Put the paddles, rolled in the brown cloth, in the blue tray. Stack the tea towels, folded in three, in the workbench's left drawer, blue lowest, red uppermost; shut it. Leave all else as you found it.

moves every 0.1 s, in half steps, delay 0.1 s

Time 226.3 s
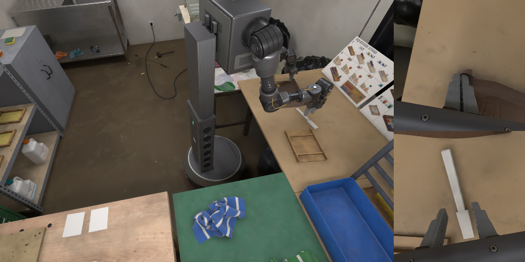C551 R667744479499600500593501536040e593696461 L671752578534594507518500402001e578680576

hold
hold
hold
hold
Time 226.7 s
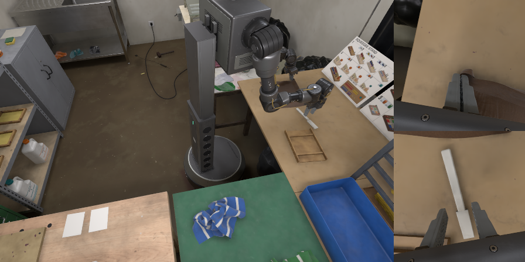C551 R667744479499600500593501536040e593696461 L671752578534594507518500402001e578680576

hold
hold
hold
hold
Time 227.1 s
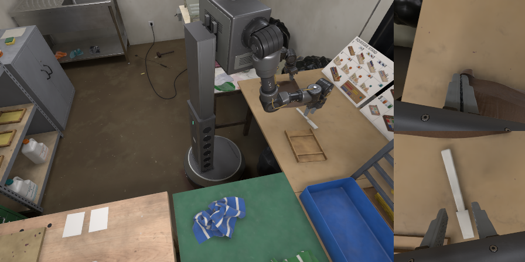C551 R667744479499600500593501536040e593696461 L671752578534594507518500402001e578680576

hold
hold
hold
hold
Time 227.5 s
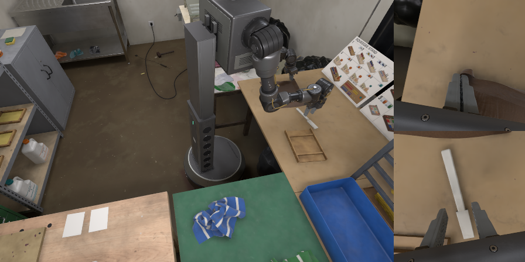C551 R667744479499600500593501536040e593696461 L671752578534594507518500402001e578680576

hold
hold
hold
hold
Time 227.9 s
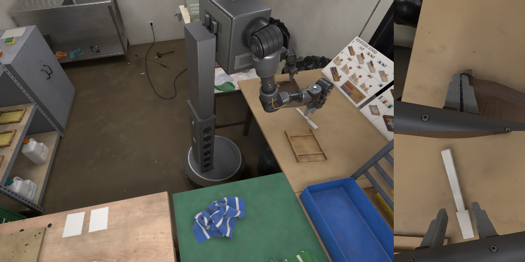C551 R667744479499600500593501536040e593696461 L671752578534594507518500402001e578680576

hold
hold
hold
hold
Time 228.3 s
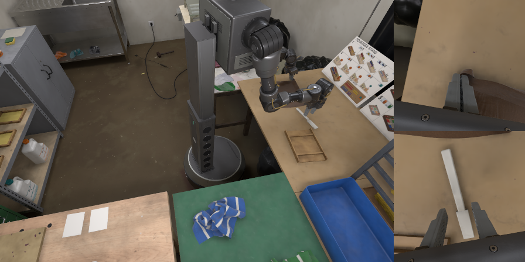C551 R667744479499600500593501536040e593696461 L671752578534594507518500402001e578680576

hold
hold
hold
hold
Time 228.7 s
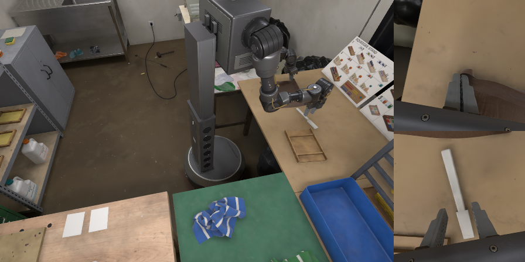C551 R667744479499600500593501536040e593696461 L671752578534594507518500402001e578680576

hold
R500512500500500500497
R500524500
R501528498
R501528498500500500495
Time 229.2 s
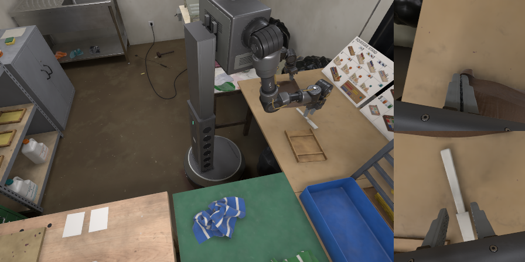C551 R667747479499600500593501536037e593697460 L671752578534594507518500402001e578680576

R501528498
R500526500
R500516500
hold
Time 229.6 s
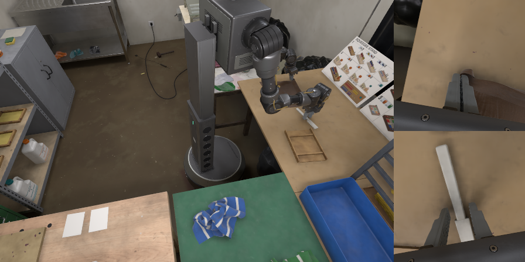C551 R667753478499600500593501536032e594697458 L671752578534594507518500402001e578680576

hold
R500498500500500500495
hold
hold
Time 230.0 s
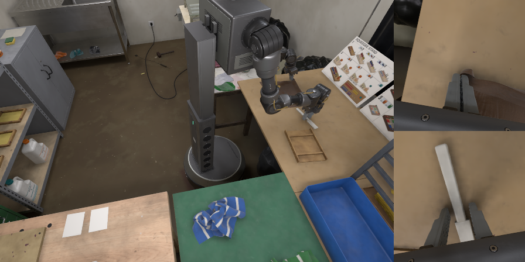C551 R667753478499600500593501536027e594697458 L671752578534594507518500402001e578680576

R500500500501500498495
hold
R497500501500500500495
hold
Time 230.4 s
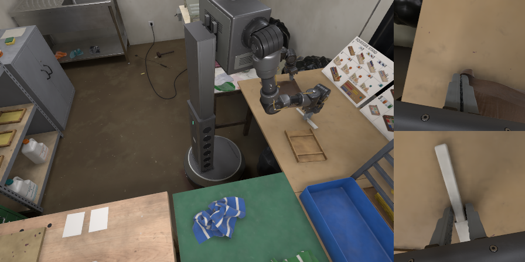C551 R667753478500600500593500536017e593697458 L671752578534594507518500402001e578680576

R500500500500500500495
hold
hold
hold
R500500500500500500495
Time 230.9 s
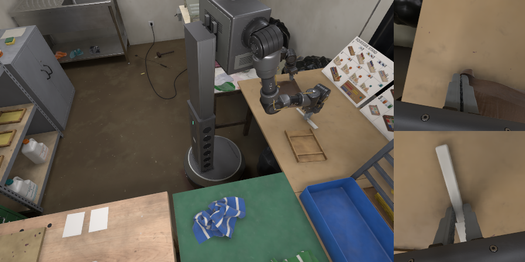C551 R667753478500600500593500536015e593697458 L671752578534594507518500402001e578680576

hold
hold
R499488502
R498476506
R497470507
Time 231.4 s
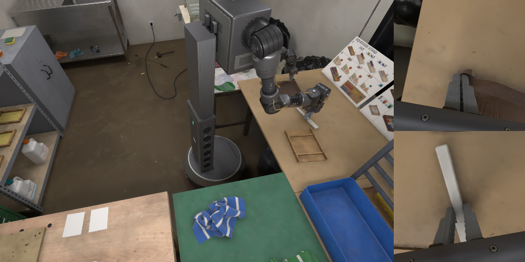C551 R667751479500600500593500536015e593697459 L671752578534594507518501402001e578680576

R494472509500502500500
R480480522497510501500
R466488538496518500500
R458492546496522499500
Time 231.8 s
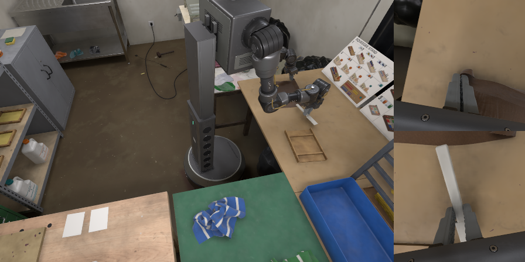C551 R664746483500600499595501531015e592697461 L671752578534594507518501402001e578680576

R458494546498522499500
R458494546497522501500
R458494546497522501500
R461492545498522499500e487504495
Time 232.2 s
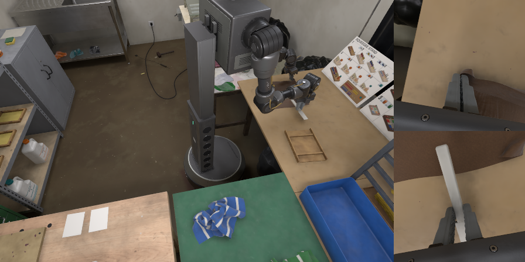C551 R654745494500600496599501512015e586698461 L671752578534594507518500402001e578680576

R462494543498520499500
R475496527497512501500
hold
hold
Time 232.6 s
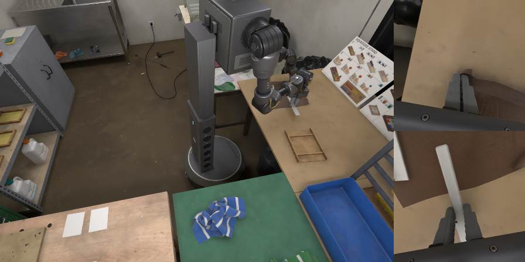C551 R649744500499600495600501502015e584699461 L671752578534594507518500402001e578680576

hold
hold
R492498514501502498500 L500498500500500500510
R485498528501504496500 L500498500500500500514
